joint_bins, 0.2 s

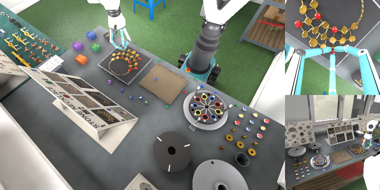R joints 108 88 -91 116 -88 93 -62, 428 -395 53, 0 0 -100, 0 -100 0, 11, tips 0 -10 199, 10 6 200, -12 7 200. Torso joints 187. Base. Camera 898 60 668, -37 -29 -88, -51 86 -7

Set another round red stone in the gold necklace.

127 128 127 128 127 127 128 0 128 128 128 128 128 128 128 128 128 128 128 128 128
